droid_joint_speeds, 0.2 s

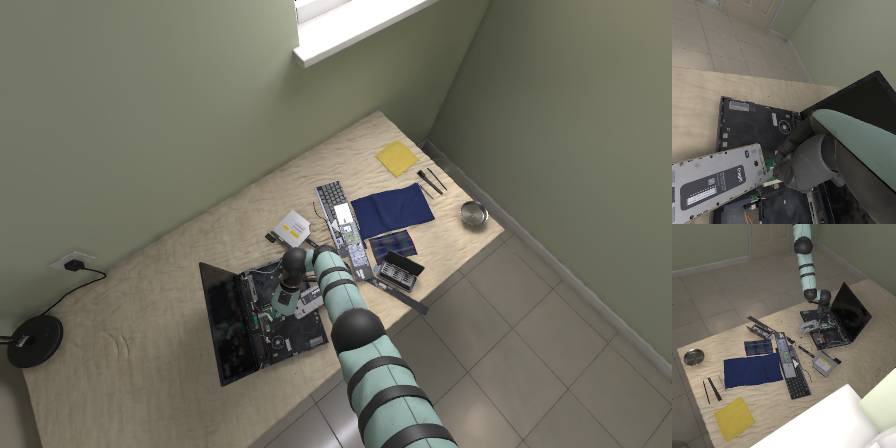R joints 16 31 30 -71 -66 -79, 405 25 872, 17 -3 -99, -57 81 -12, 0, tips 15 39 124, 21 54 126, 5 50 124, -12 43 55, -28 40 51. Torso joints 596. Base. Camera 246 -34 1777, 30 -22 -93, -59 -81 0

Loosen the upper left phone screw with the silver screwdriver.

[0.00, 0.00, 0.00, 0.00, 0.00, 0.00, 1.00, 0.000, 0.000, 0.000, 0.000, 0.000, 0.000, 0.000, 0.000, 0.000, 0.000, 0.000, 0.000, 0.000, 0.000, 0.000, 0.000, 0.000, 0.000, 0.00]
